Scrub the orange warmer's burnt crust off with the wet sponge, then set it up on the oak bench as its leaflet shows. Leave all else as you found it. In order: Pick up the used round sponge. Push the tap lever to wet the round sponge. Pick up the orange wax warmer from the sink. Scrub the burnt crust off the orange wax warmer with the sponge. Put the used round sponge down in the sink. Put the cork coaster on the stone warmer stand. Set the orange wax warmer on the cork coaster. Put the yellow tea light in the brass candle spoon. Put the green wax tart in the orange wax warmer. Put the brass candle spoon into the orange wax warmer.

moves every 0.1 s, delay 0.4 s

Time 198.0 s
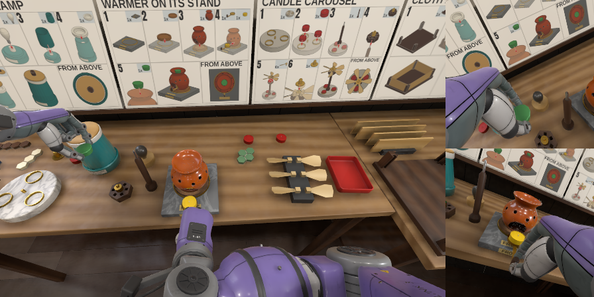C548 R477619293480595524514479597001t518535624i518558626m507545563r490543556e556598265 L417583327524597502501502400016t515475625i515432625m506455565r490458558e371530234 E500548

hold
hold
hold
hold
hold
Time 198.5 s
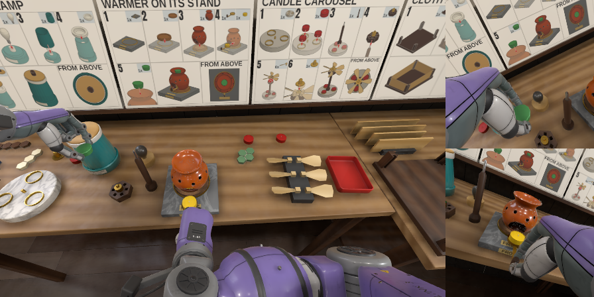C548 R477619293480595524514479597001t518535624i518558626m507545563r490543556e556598265 L417583327524597502501502400016t515475625i515432625m506455565r490458558e371530234 E500548

hold
hold
hold
hold
hold
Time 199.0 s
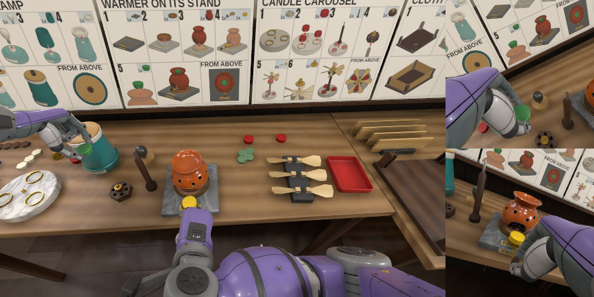C548 R477619293480595524514479597001t518535624i518558626m507545563r490543556e556598265 L417583327524597502501502400016t515475625i515432625m506455565r490458558e371530234 E500548

hold
hold
hold
hold
hold
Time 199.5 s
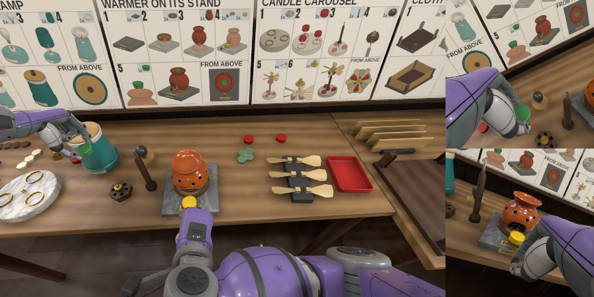C548 R477619293480595524514479597001t518535624i518558626m507545563r490543556e556598265 L417583327524597502501502400016t515475625i515432625m506455565r490458558e371530234 E500548

hold
hold
hold
hold
Rt500515495i501483493
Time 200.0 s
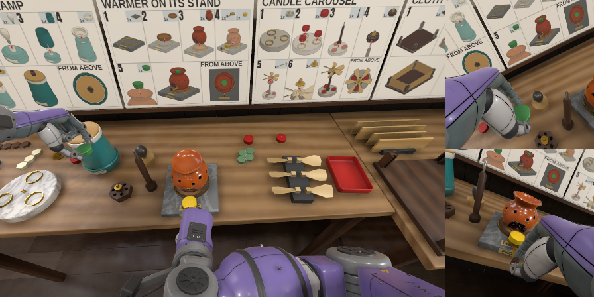C548 R477619293480595524514479597001t518535624i518558626m507545563r490543556e556598265 L417583327524597502501502400016t515475625i515432625m506455565r490458558e371530234 E500548

hold
hold
hold
hold
hold
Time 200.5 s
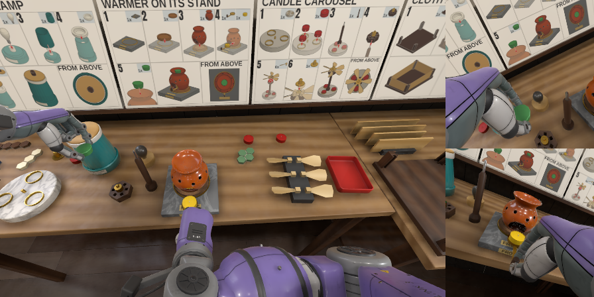C548 R477619293480595524514479597001t517535624i517558625m507545563r490543556e556598265 L417583327524597502501502400016t515475625i515432625m506455565r490458558e371530234 E500548

hold
hold
hold
hold
hold
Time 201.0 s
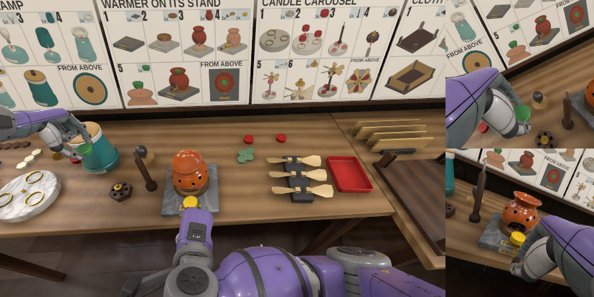C548 R477619293480595524514479597001t517535624i517558625m507545563r490543556e556598265 L417583327524597502501502400016t515475625i515432625m506455565r490458558e371530234 E500548

hold
hold
hold
hold
hold
